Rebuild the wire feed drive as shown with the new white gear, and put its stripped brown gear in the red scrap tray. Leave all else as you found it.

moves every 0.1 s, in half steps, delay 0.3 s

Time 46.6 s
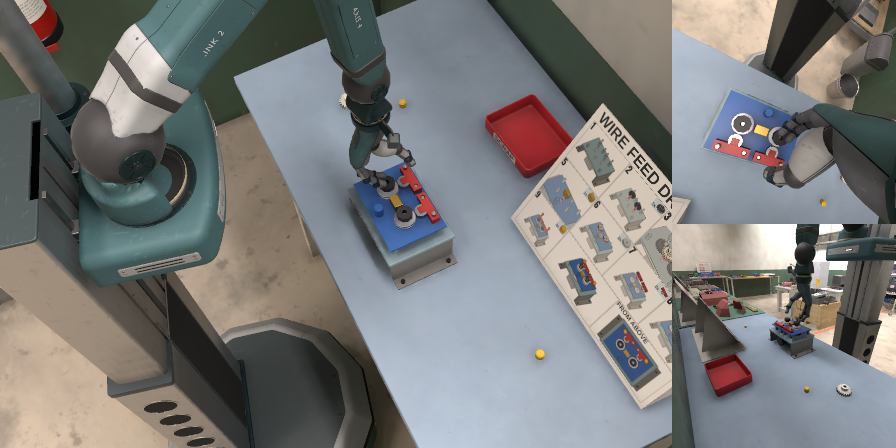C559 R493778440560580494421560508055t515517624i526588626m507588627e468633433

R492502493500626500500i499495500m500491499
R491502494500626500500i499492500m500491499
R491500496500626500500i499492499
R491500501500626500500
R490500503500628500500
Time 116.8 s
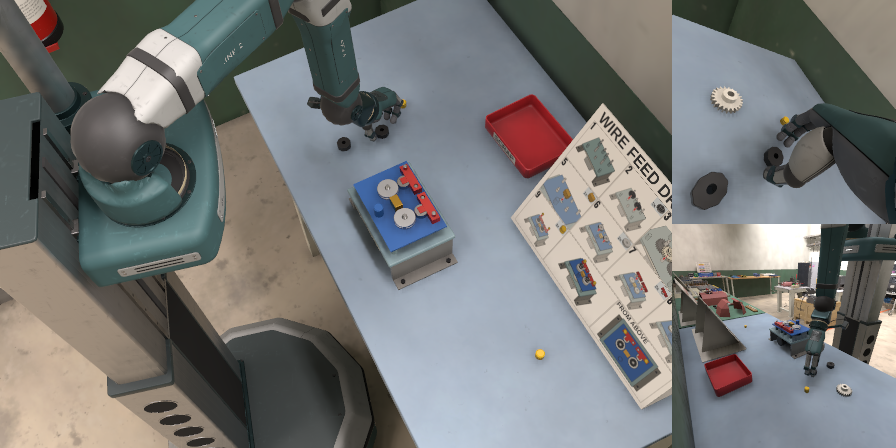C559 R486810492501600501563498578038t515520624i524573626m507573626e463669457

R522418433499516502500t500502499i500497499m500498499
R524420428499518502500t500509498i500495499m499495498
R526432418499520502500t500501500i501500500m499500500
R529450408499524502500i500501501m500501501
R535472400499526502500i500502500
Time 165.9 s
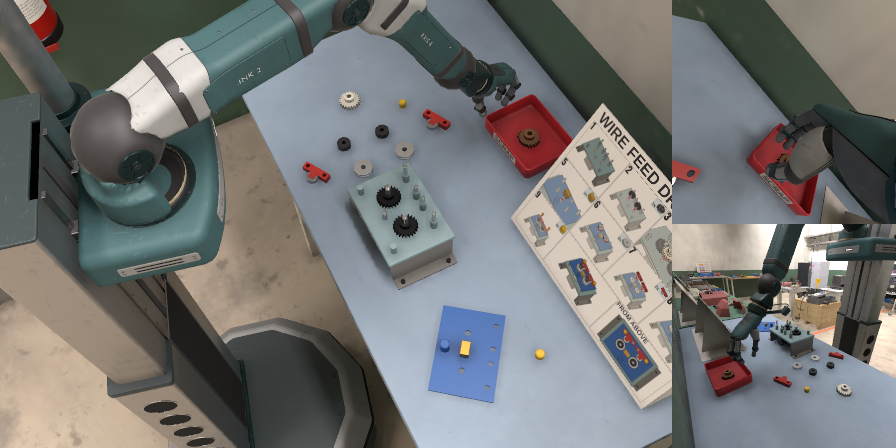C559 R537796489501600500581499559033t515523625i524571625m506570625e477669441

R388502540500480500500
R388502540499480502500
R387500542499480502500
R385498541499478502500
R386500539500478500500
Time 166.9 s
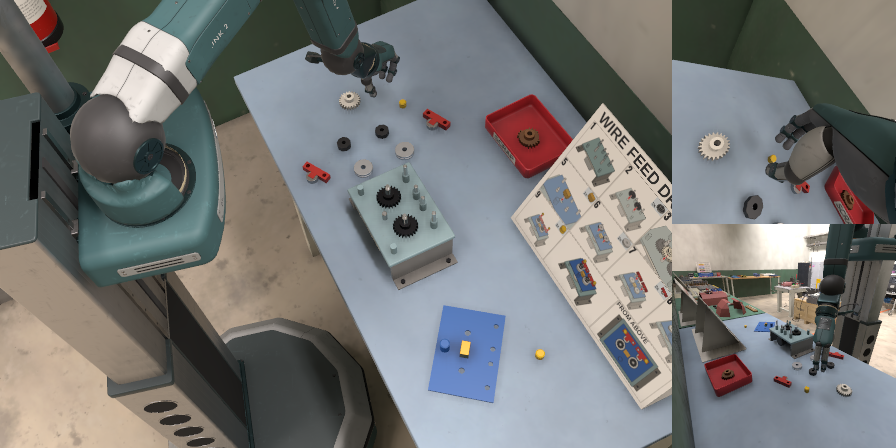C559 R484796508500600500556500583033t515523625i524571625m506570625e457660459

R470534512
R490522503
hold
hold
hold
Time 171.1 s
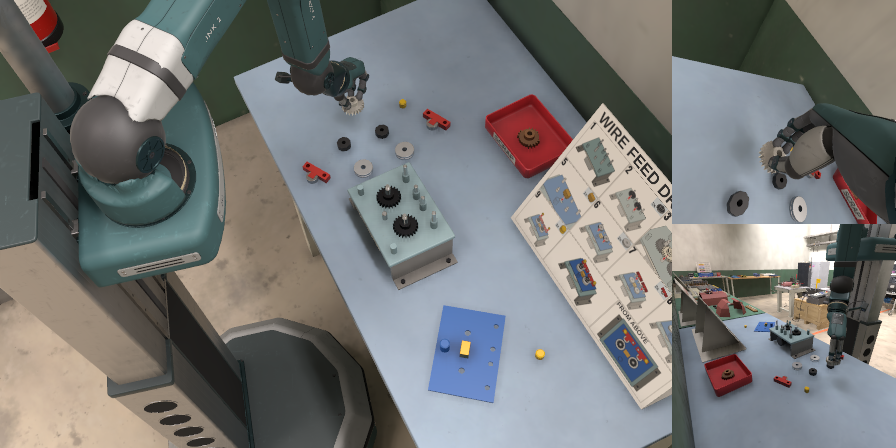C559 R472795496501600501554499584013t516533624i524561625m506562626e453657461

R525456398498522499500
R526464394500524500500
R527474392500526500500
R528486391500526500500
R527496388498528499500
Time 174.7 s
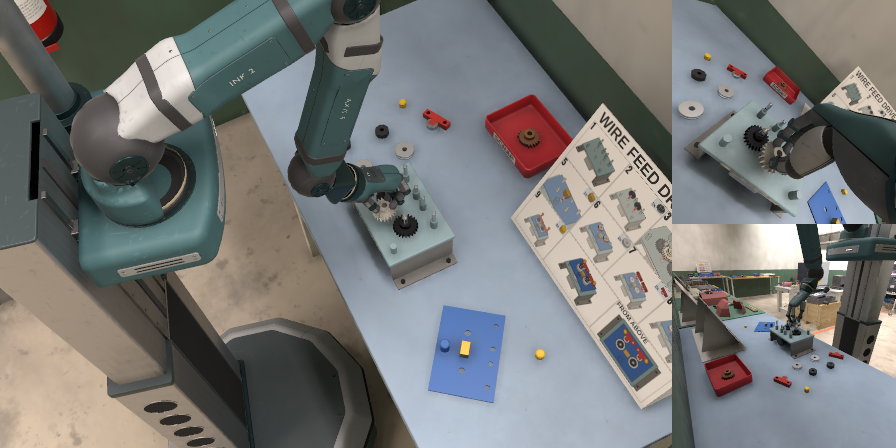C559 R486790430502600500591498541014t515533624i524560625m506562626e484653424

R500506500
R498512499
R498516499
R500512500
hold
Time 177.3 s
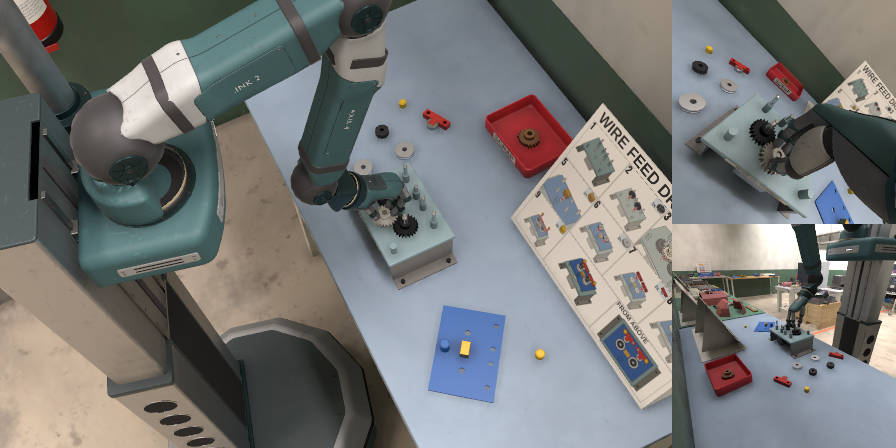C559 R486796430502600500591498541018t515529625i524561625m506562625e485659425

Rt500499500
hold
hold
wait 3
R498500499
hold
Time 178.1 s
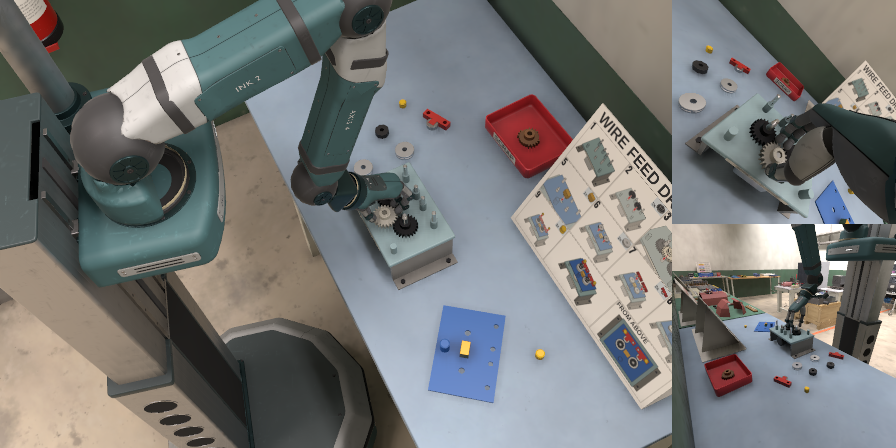C559 R486796430502600500591498541034t515522624i524571625m506571625e485660425

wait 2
R500480500
R501458496t500505500i500496500m500495500
R505436487501506498500
R512428470501510496500t501503500i500499500m500499500
R523444440503522493500t501508499i500497500m500497499
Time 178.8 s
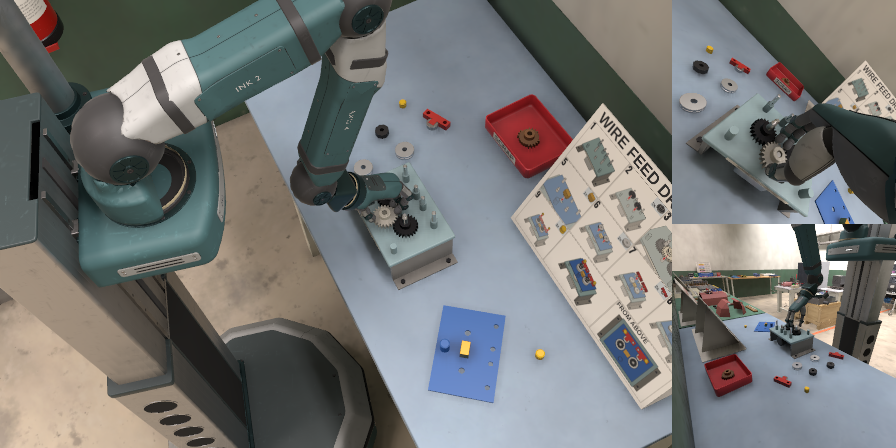C559 R486795429501600500591498541034t515522624i524571625m506571625e485658425

R532468412504532491500t500503499i500499500
R539490395504538489500t501508498i500496499m500495498
R541498389503538488500t500497500i501500500m501501500
R541502389501536487500t500496501i500501500
R541504389499536487500
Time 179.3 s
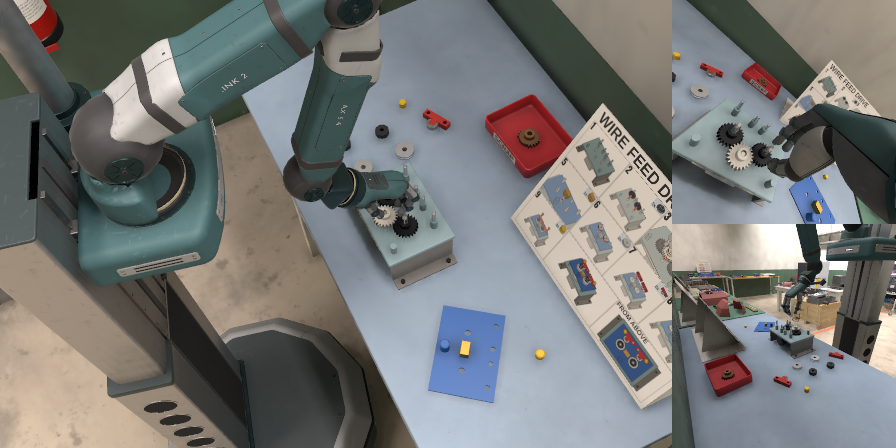C559 R491781416507600502597493524020t515531624i524566625m506565625e486646408

R541518391499534487500m500501501
R536538396499530487500
R531560409497526486500
R526578422497522486500
R522588433497518486500
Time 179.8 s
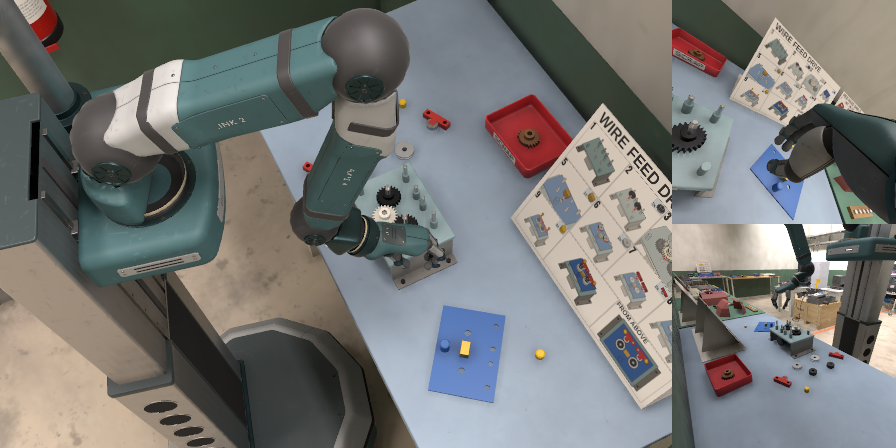C559 R502783389518598499598482493024t515528624i524567625m507566625e490654384

R518588443496514488500
R511572461497510492500
R505552481
R500526494
R498510499
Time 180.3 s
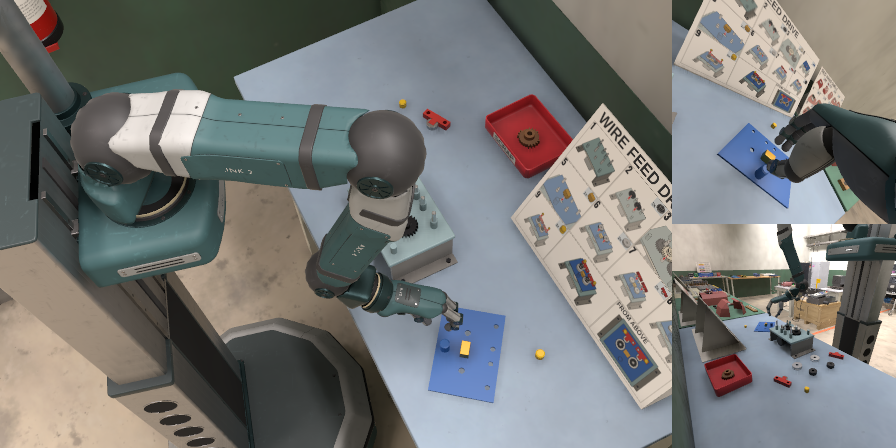C559 R508802372528596494593471478024t515527624i524567625m507566625e492678371

hold
R500500500
hold
hold
hold
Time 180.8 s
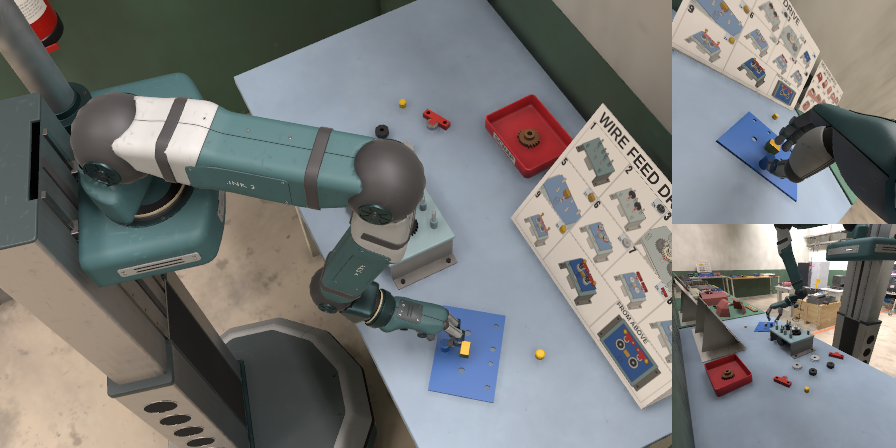C559 R508807371529595493593470477024t515527624i524567625m507566625e492681371

R507512498
R512524496
R510534495
R503536497
R500526500
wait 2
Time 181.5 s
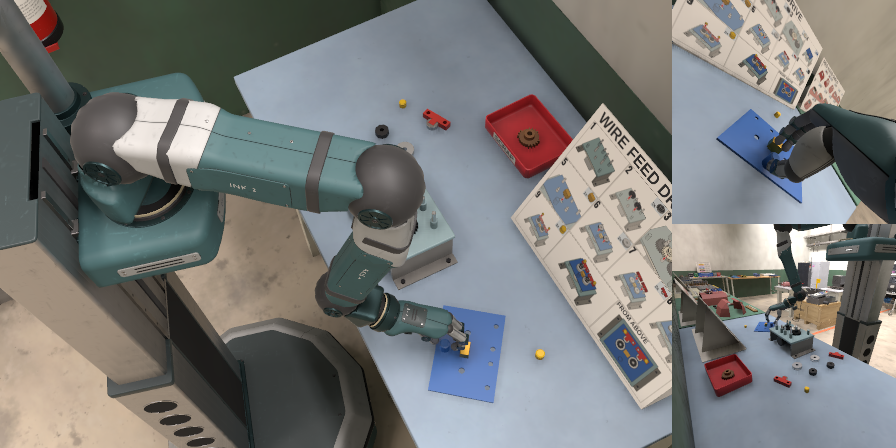C559 R510811370529595493593470477024t515527624i524567625m507566625e492685371

Rt500505500i500496500m500495500
hold
Rt500505500i500496500m500495500
Rt500499500i500496500m500495500
Rm500499500
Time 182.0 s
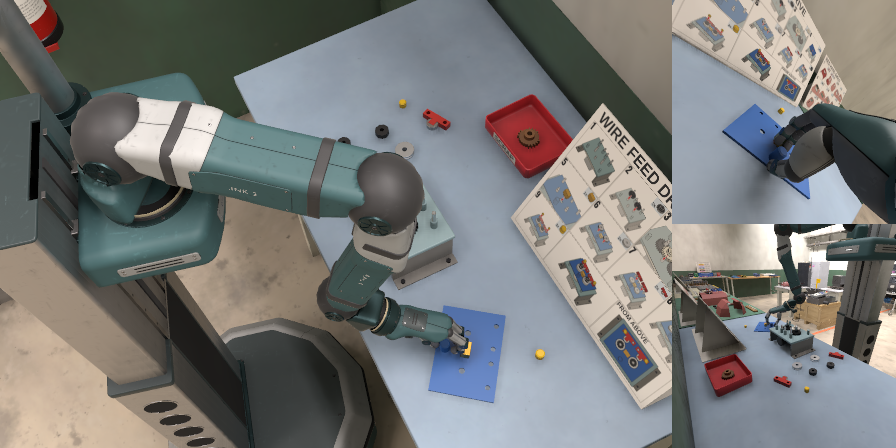C559 R510815370529595493593470477022t515528624i524566625m507565625e491688371

Ri500496500
Ri500496500
Ri500496500
Rt500504499i500499500m500498499
Rt500509498i499497499m500495498
Rt501513497i499496498m499494498
Rt501514496i499495497m499493497
Ri499495498
Rt501514496i499494498m500493497
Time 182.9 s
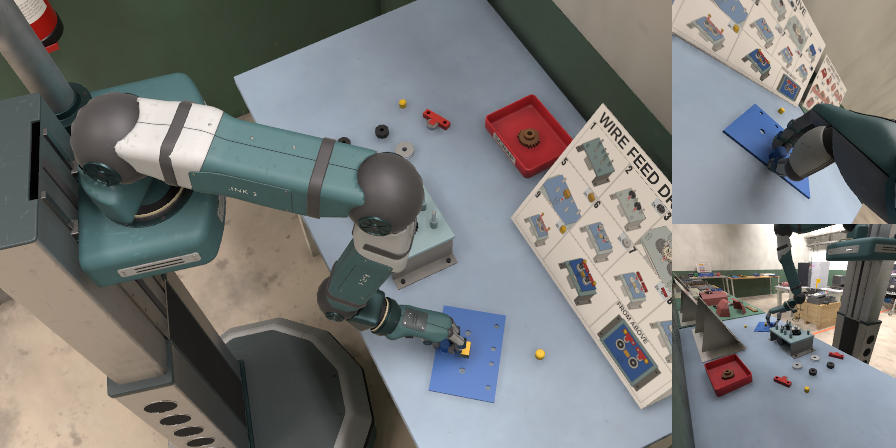C559 R510815370529595493593470477014t515530624i524558625m507560625e491688371

hold
R500498500
R500488500
R499472502t502514496
R496444511501498498500
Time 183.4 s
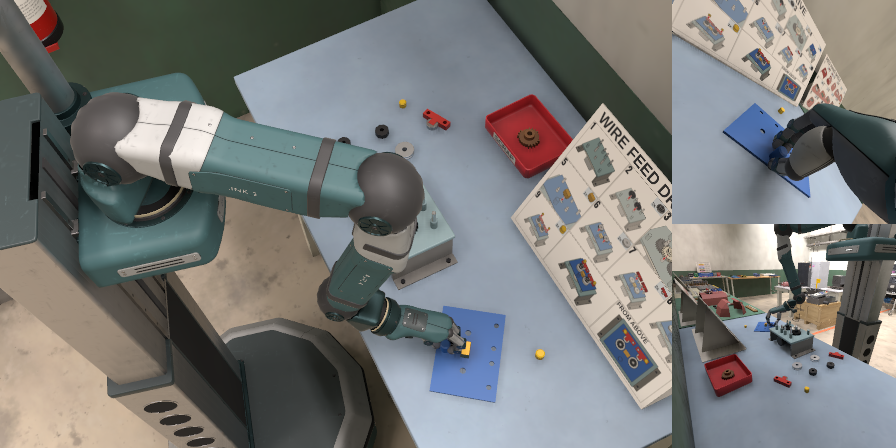C559 R510815370529596493593471477013t515530624i524557625m506560625e491688371

R489418522499494497500t503515496m499492497
R483402538499490497500
R476398551499486497500t503517495i498494498m499491496
R472402560501484498500t503518494i498493498m500490496
R470410566501482498500t503519494
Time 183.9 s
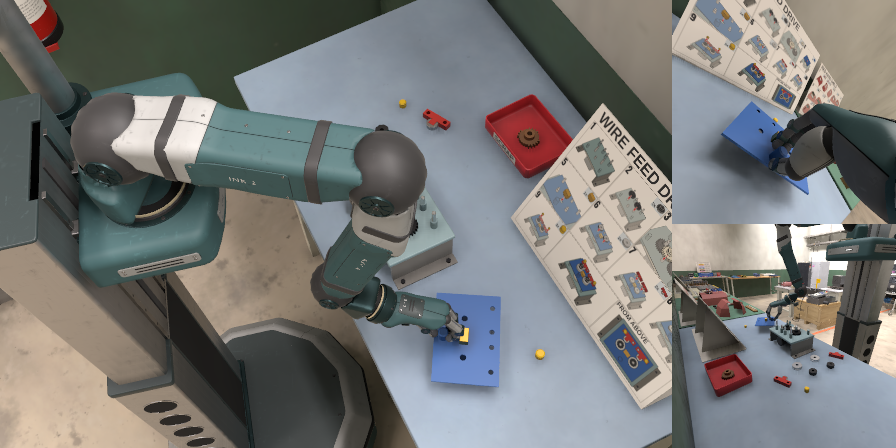C559 R509802373529595493593470479013t514531624i524557625m506560626e492679372

R463428578501478498500i499492497m500490495
R459450589501472498500t501515495
R454472600501468498500
R452490606501466498500
R449500607501464498500
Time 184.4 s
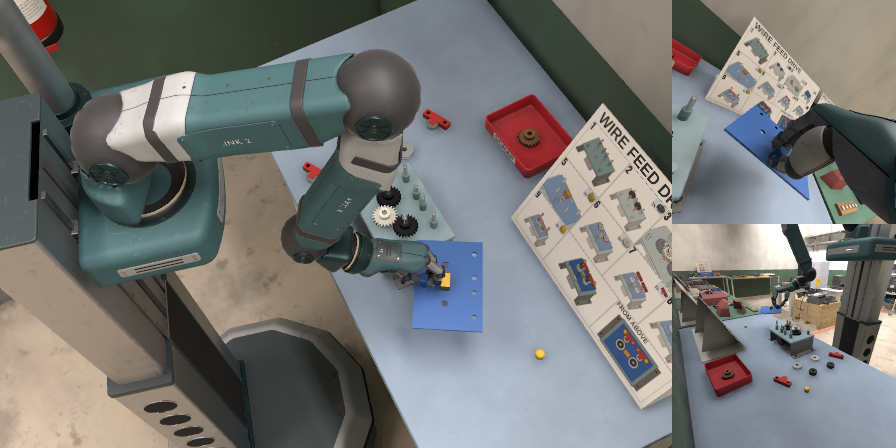C559 R500779392531595499595469497009t516534624i524557625m506560626e492657389

R449502607501462498500
R450502605501462498500
R456504596503464499500
R469514569503474499500
R484522537501486498500
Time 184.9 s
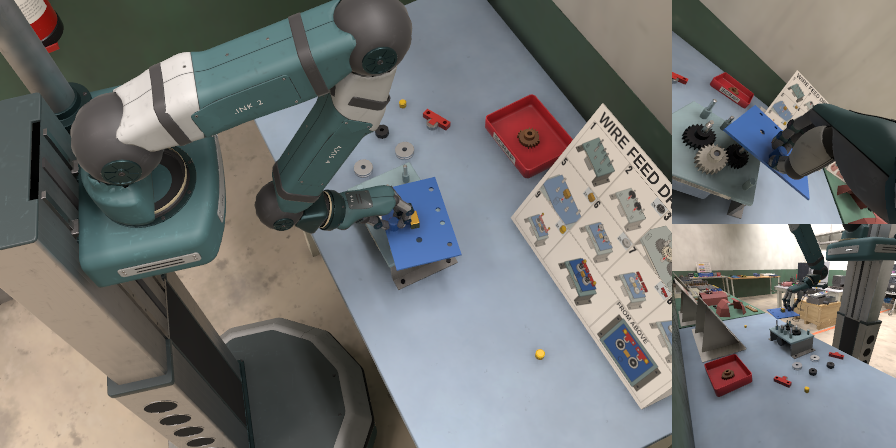C559 R488778418531595509591468527009t516534624i524557625m506559626e489660415

R492518514
R498506506502498501500
hold
hold
hold
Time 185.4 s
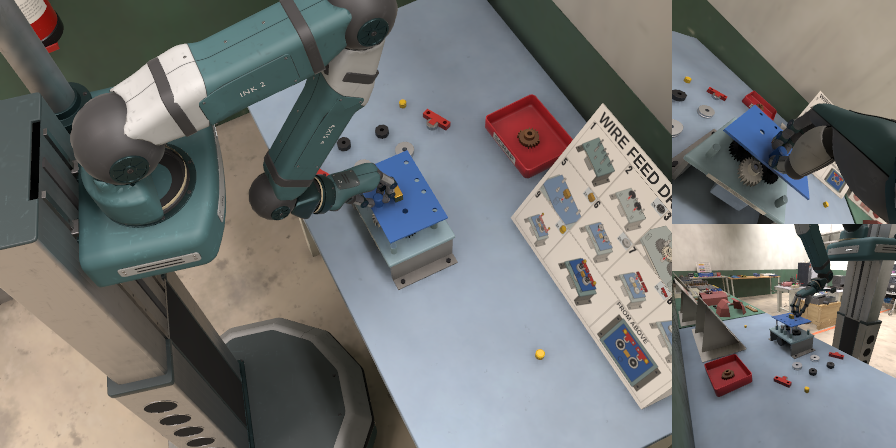C559 R484782428530595513587468538009t516534624i524557625m506559626e486665425

hold
hold
R500504500498498499500
R500508500496498499500
R500516500
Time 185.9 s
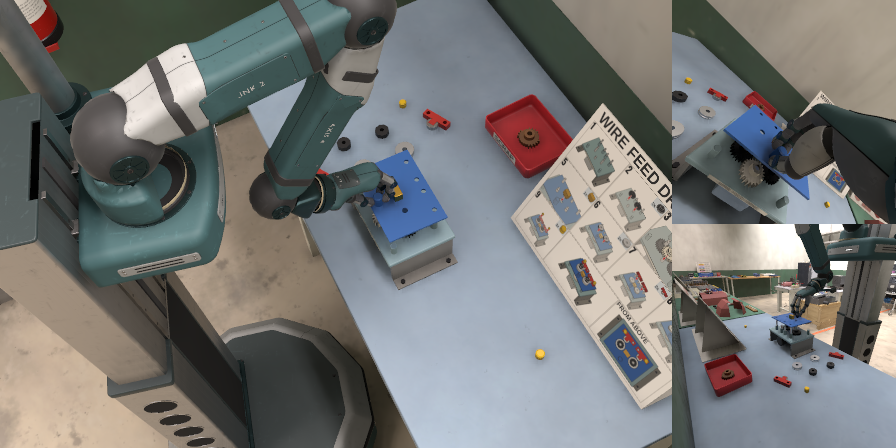C559 R484782428529595513587468538009t516534624i524557625m506559626e486664425

R500520500
R500514500500500500500
Rt500515495m499489495
hold
hold
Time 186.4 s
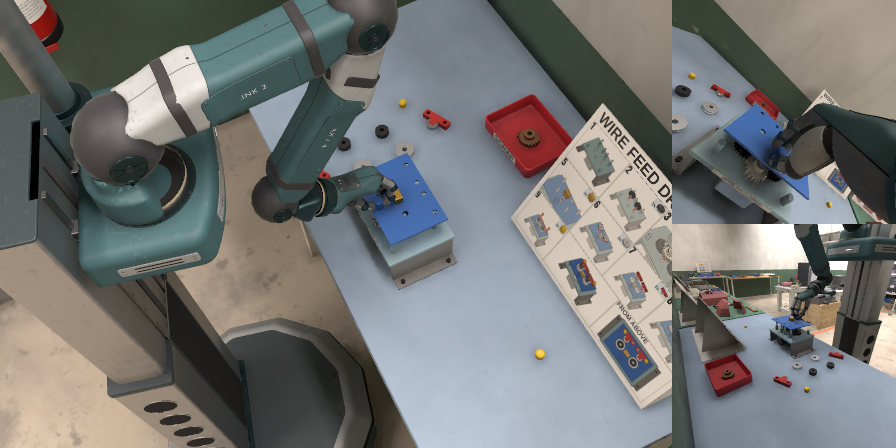C559 R484785428529595512586468539009t516534624i524556625m506559625e487668425

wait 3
R498500499496498499500
R496500499494494498500
R498500499496496499500
R500500500500500500500
Rt499516495i498494498
hold
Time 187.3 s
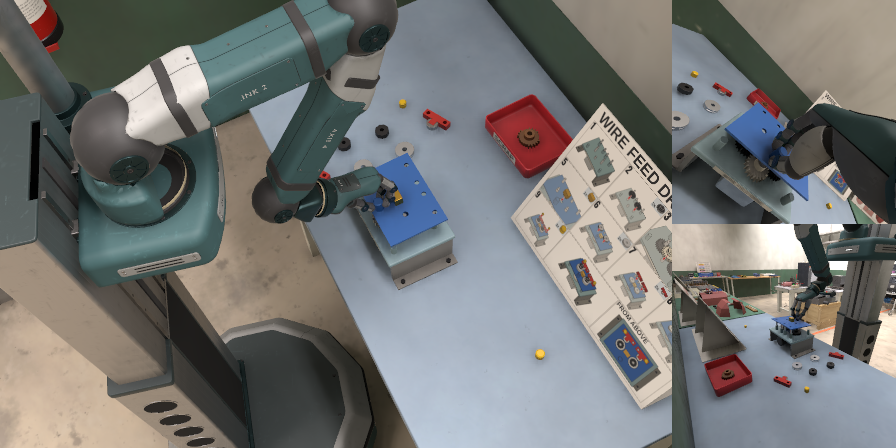C559 R483786428530595510585469541009t516533624i524556625m506559625e486668426

hold
hold
hold
hold
hold
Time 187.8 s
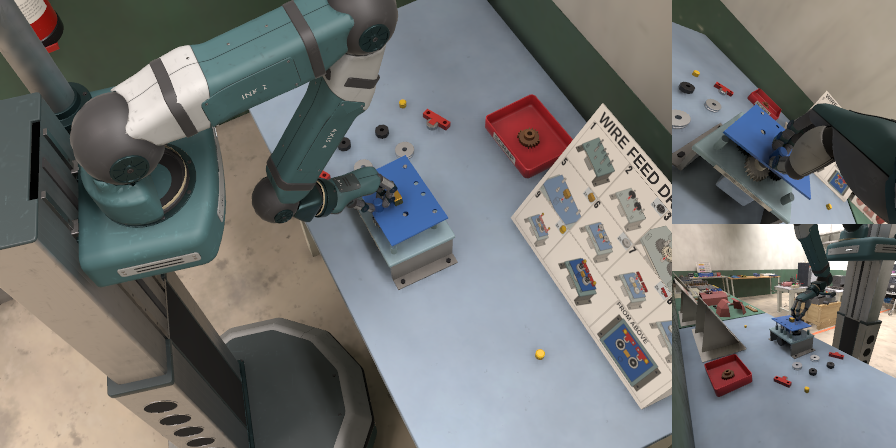C559 R483786428530595510585469542009t515533624i523556625m506559625e486668426

R500500500502502501500
R500500500506504502500
R499500502506504502500
R497498501506504502500
R498500499502502501500
hold
R500500500
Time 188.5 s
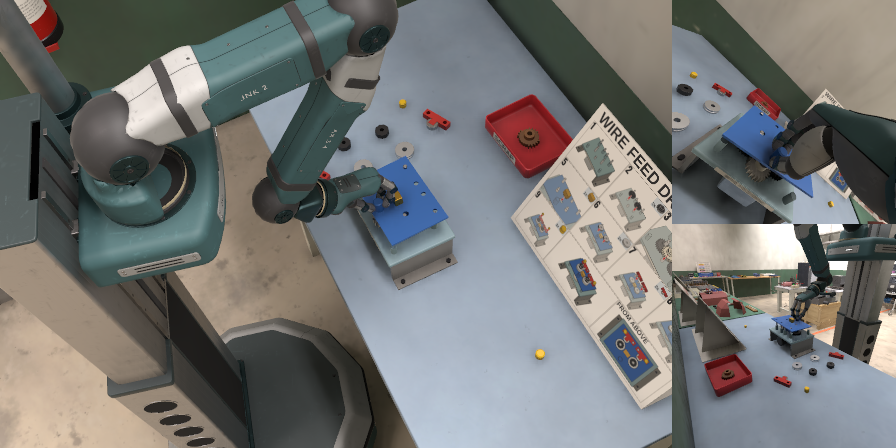C559 R483786428529595512587469539009t514533624i523556625m506559625e487669426

hold
hold
hold
R500498500
hold
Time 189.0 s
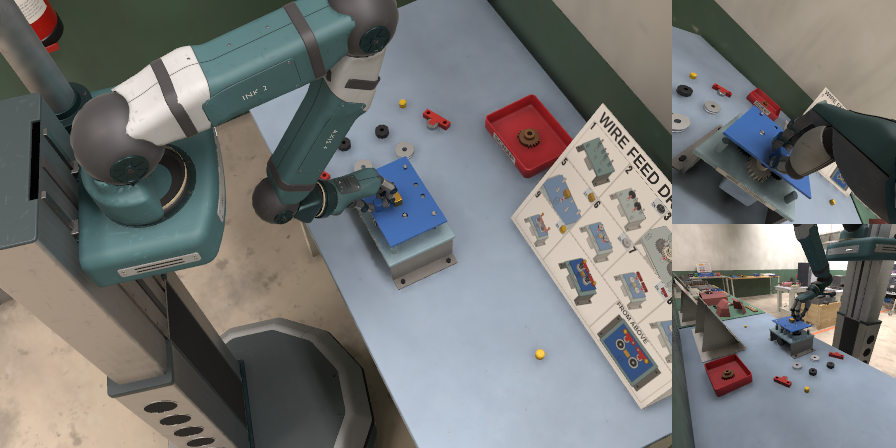C559 R483786428528595513587469538009t514533624i523556625m505559626e487669426

hold
R500508500
R500516500
R500522500
R500520500
R500512500
R500504500
Rm500489494
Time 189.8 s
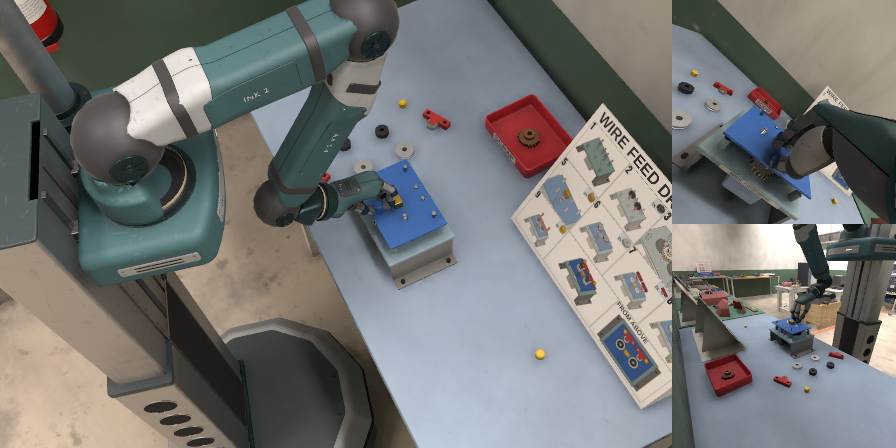C559 R483789428528595513587469538009t515533624i523556625m505559626e487672426

hold
R500500500t500512496i499495498m500491495
Rt500504499i500498500m500497499
Rt500499500i500501500m500501500
Rt500497500i500503500m500503500
Rt500495500i500505500m500505500
Rt500493500i500509500m500507499
Rt500493500m500505499
Rt500498500i500504500m501502500
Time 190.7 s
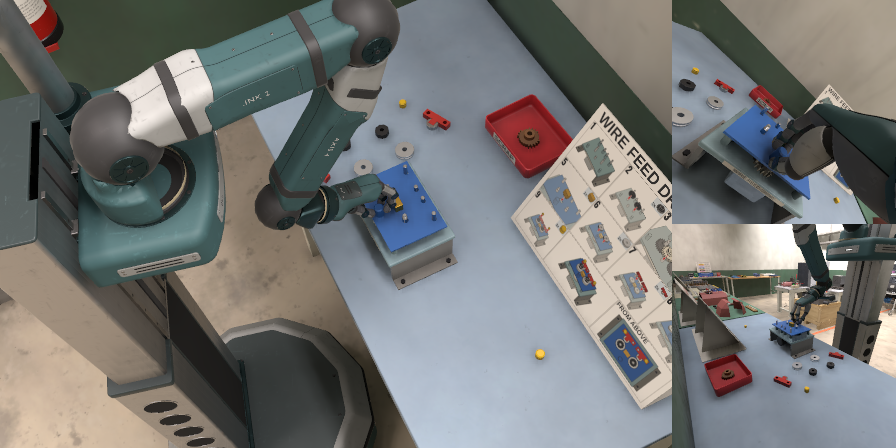C559 R483791428528595513587469538014t515531624i524559625m506562626e487674426

Rt500501500
hold
Rm500499500
hold
hold
R500480500
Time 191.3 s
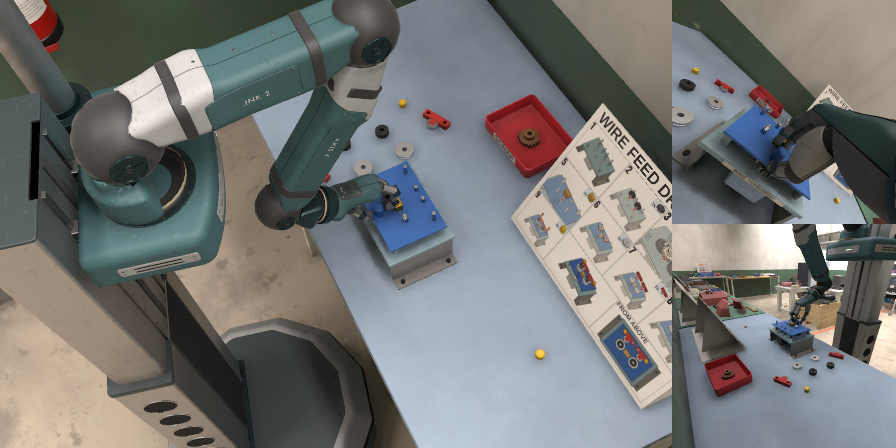C559 R483791428528595513587469538025t515527624i524566625m506567626e487674426

R500460504500498500500t500494500i500507500m500507500
R505448519499494504500t500487500i500514500m500514500
R511452539495490507500i500512500m500512500
R518468565494482510500
R522488586493478512500
R523496599492478516500
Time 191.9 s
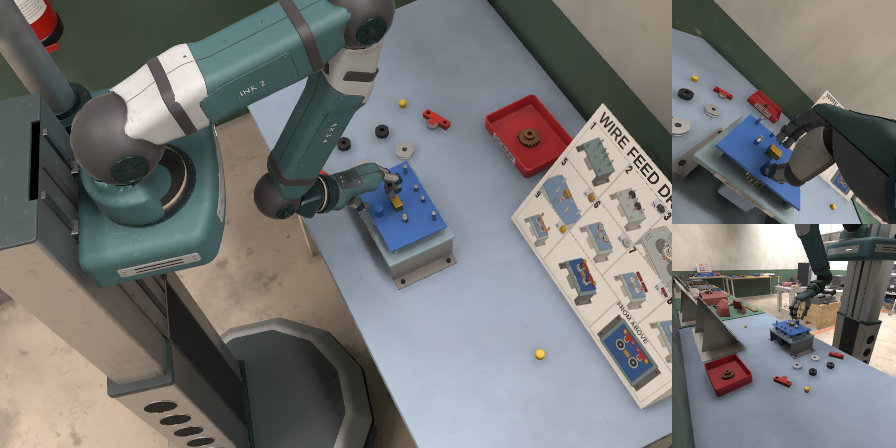C559 R484782432526596513586471542046t515517624i524578625m506578626e484661428

R523498601490480515500
R524496602490480515500
R524498602490482515500
R523502601490484515500
R520512596489486513500
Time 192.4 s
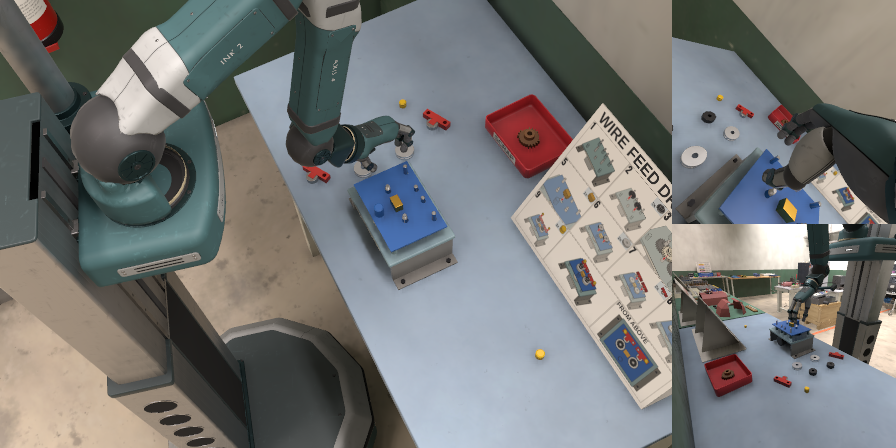C559 R490781453513599509580484557051t515514624i524580625m506580626e475647436

R517542578492488510500
R512574556493492506500
R506596528496496505500
R502596512
R497576501
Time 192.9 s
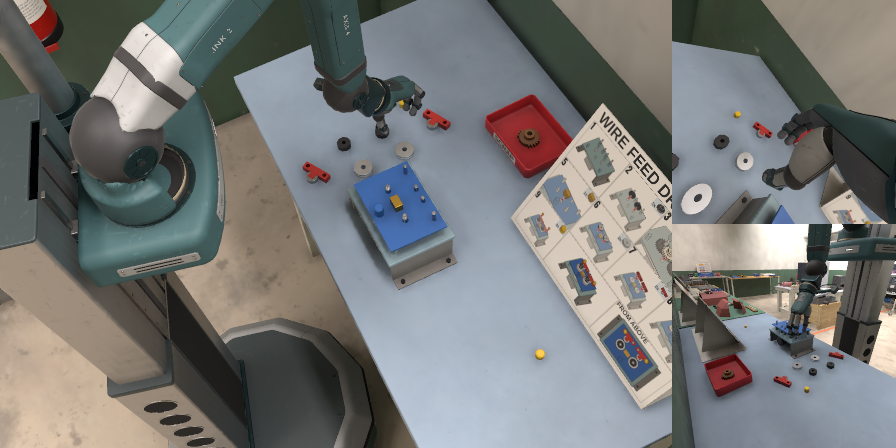C559 R495789476501600500573499568051t515514624i524580625m506580626e468649446

R496550499
R499524497
hold
hold
hold
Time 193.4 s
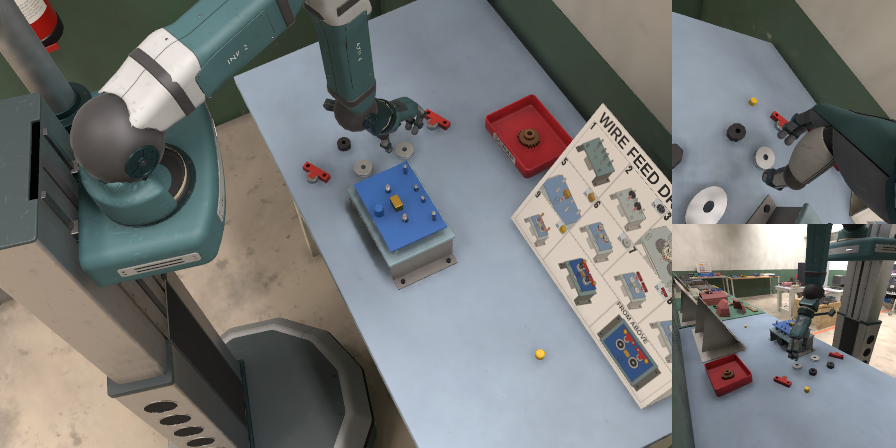C559 R496806478500600500573500569051t515514624i524580625m506580626e471665449

hold
R500500500
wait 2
R502506501
R503514503
R507528505
R508536507
R505542504
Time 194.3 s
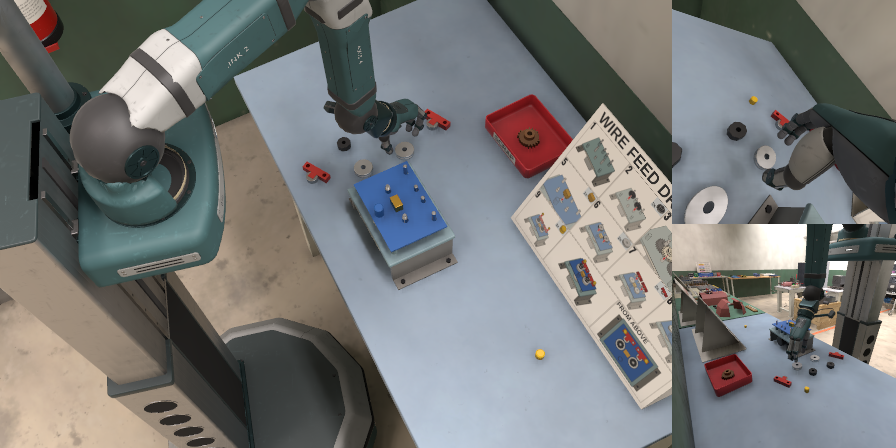C559 R496807478500600500573500569051t515514624i524580625m506580626e471667449

R501540503
R500526500
R500510500
hold
Rt500506500i500495500m500495500
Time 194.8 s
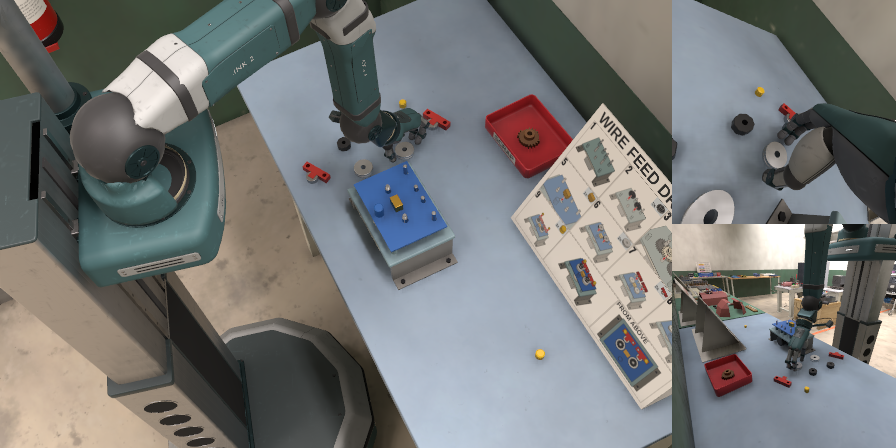C559 R497816479500600500573500569051t515514624i524580625m506580626e471676450

hold
Ri500495500m500494500
Rt500504500i500495500m500494500
Rt500503500i500495500m500494500
Rt500503500i500495500m500494500
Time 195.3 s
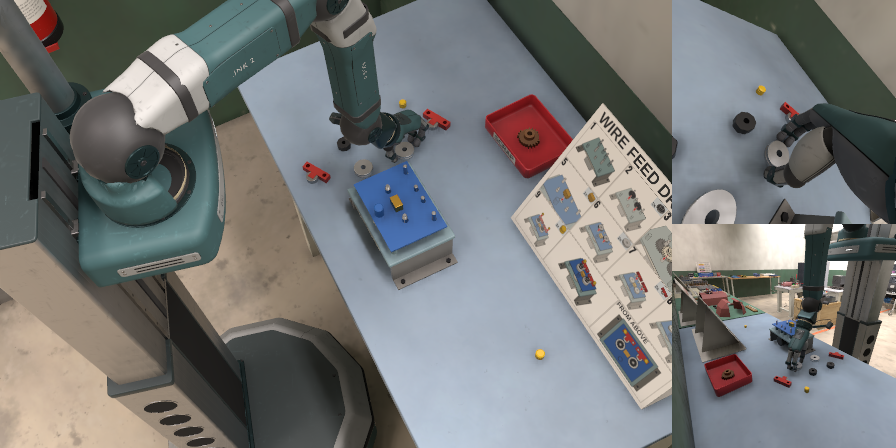C559 R497816479500600500573500569041t515519624i524575625m506575626e471676450

Rt500499500i500495500m500500499
Ri500495500
Rt500505500i500499500m500496499
Rt501511498i499498499m500494499
Rt501508499i499500499m500496499
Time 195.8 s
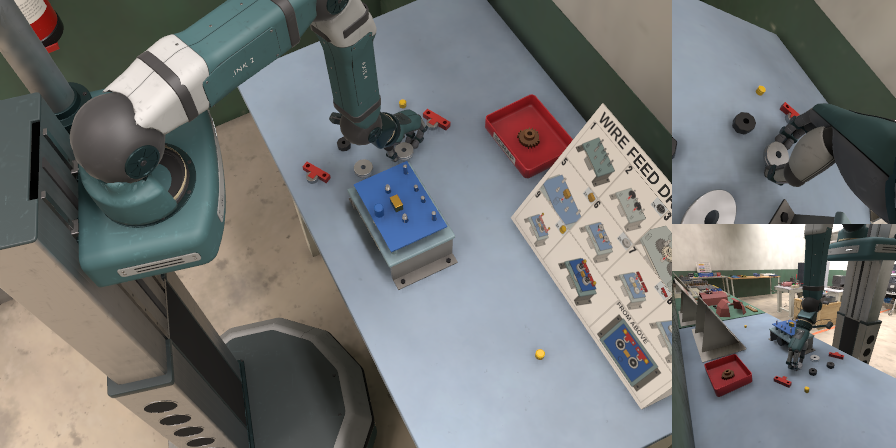C559 R497816479500600500573500569036t515519624i524569626m506571625e471676450

Rt501508499i499498499m500496499
Rt500508499i500496500m500495499
Rt500509498i500496499
hold
hold
hold
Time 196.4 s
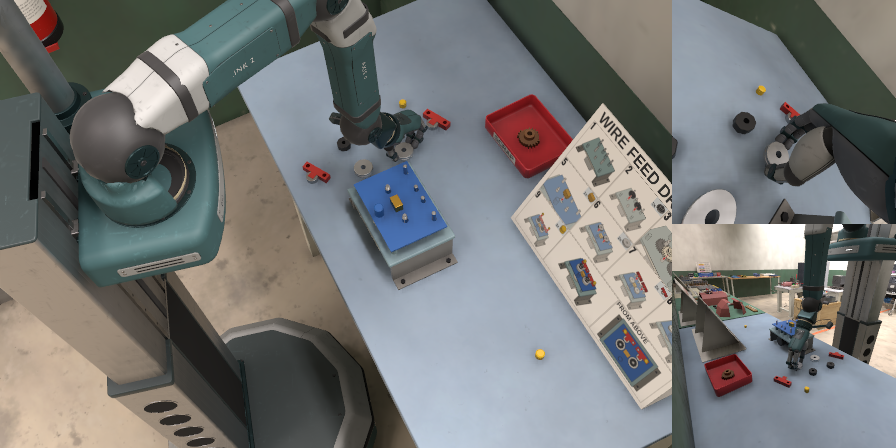C559 R497816479500600500573500569034t515521624i524569626m507570625e471676450

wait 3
R500488500
R500472500
R500440500
R500412500
R500390500t500510499m499493498
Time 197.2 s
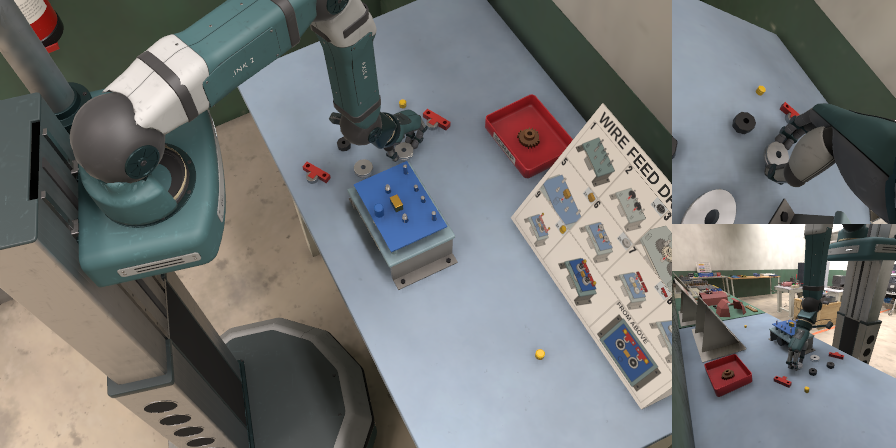C559 R497815479500600500573500569033t515521624i524569625m507570626e471674449

R500386496500502500500t500512498i499496499
R499392476500504500500t501513497i499495499m500492497
R499408448500510500500t501513497
R499440416500516500500
R501474393500520500500
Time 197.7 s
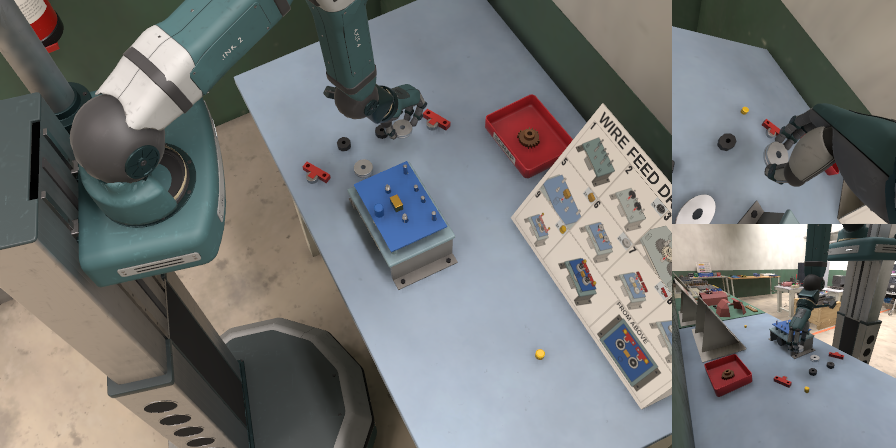C559 R497794479501600500573499568033t515521624i524569625m506569626e469654447

R499496382500524500500
R500500380500526500500
R500500380500526500500
R501500378498528499500
R502504380500530500500
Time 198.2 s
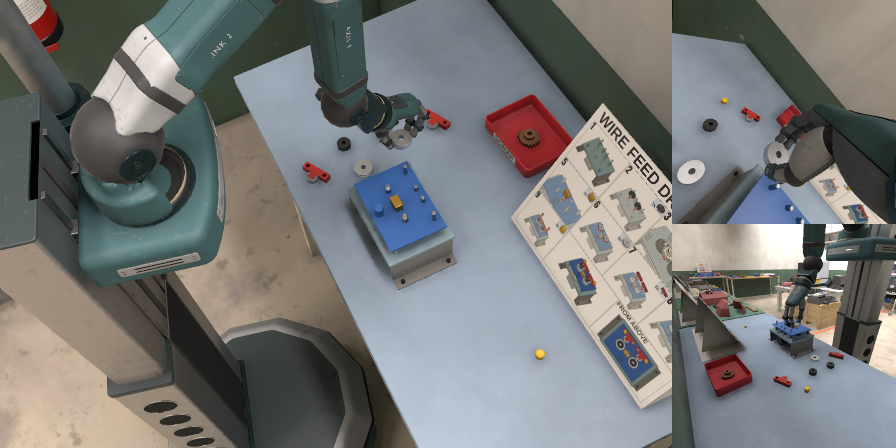C559 R496781458501600501582499557033t516521624i524569625m507569625e471640435

R502508391500528500500
R501520425498520499500
R501528460498510499500
R502522484
Rt499513497
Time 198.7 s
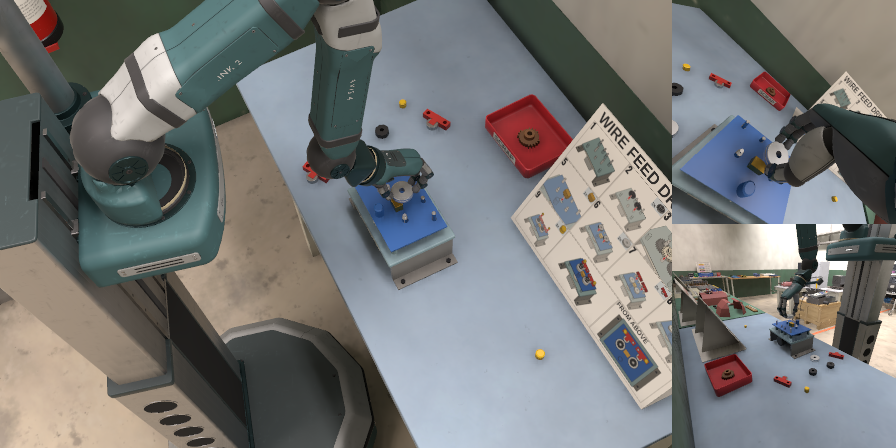C559 R495782427501600501594498534033t516521624i524569625m507569625e482643417

hold
hold
hold
hold
R502500501
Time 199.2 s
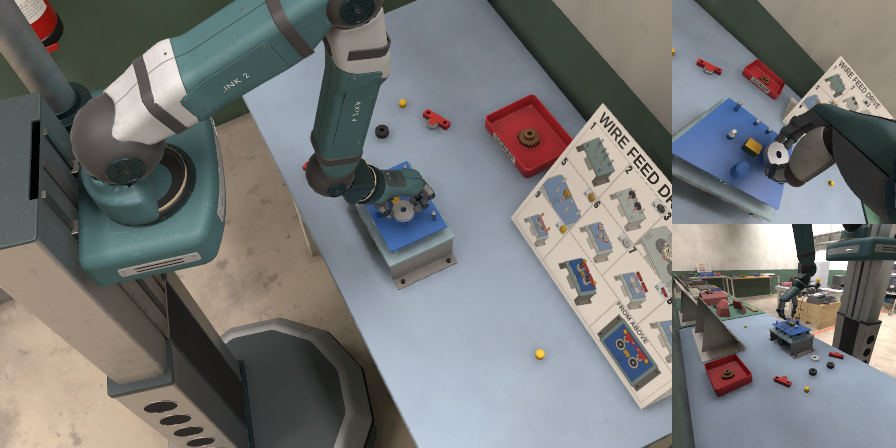C559 R496785424502600501595498531033t515521624i524569625m507569625e484646416

R502504501
R502512501
R502520501t501513498
R500520500
R500518500
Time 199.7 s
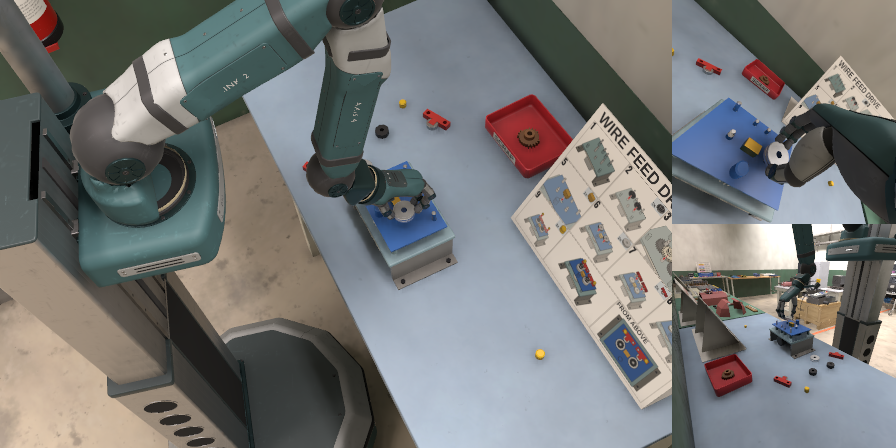C559 R496786424502600500595498531033t514521624i524569625m507569625e485647416

R500510500
R500504500
hold
hold
R500506500
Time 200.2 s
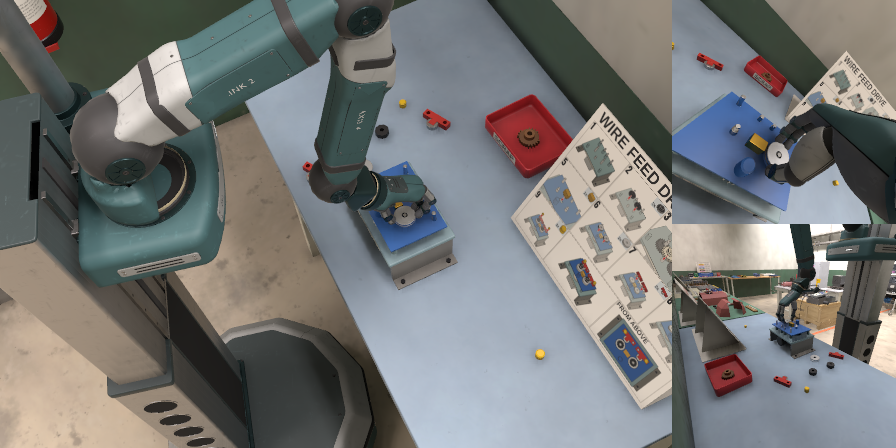C559 R496790424502600500595498531033t514521624i524568625m507569625e486651417

R500510500
R500510500
hold
hold
hold
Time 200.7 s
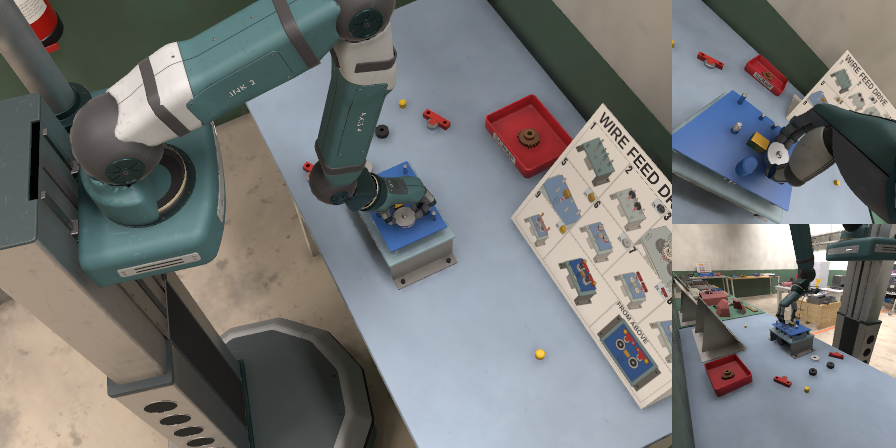C559 R496791424502600500595498531033t515521624i524568625m507569625e486653417

Rt501510498i500497500m499494498
Rt500503500i500499500m500498500
Rt500499500i500501500m500501500
Rt500497500i500503500m500503500
Rt500495500i500505500m500505500
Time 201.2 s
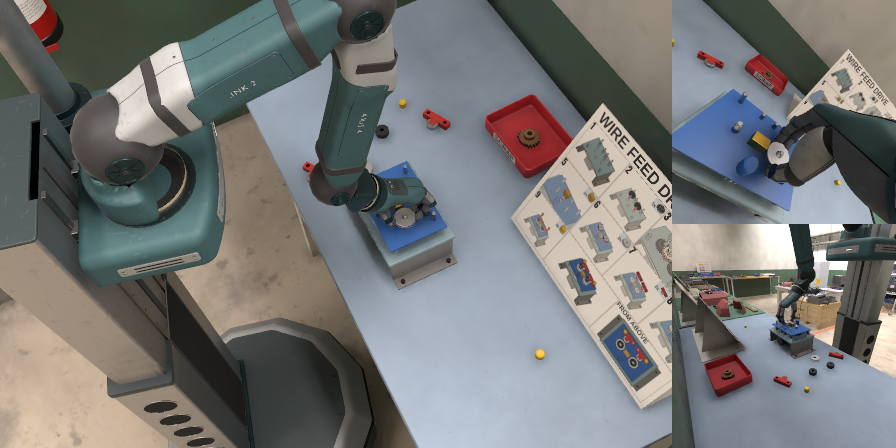C559 R496792424502600500595498531033t515521624i524569625m506569625e487653417

Rt500492500i500509500m500510500
Rt500495500m500508500
Rt500498500
hold
Rm500502500
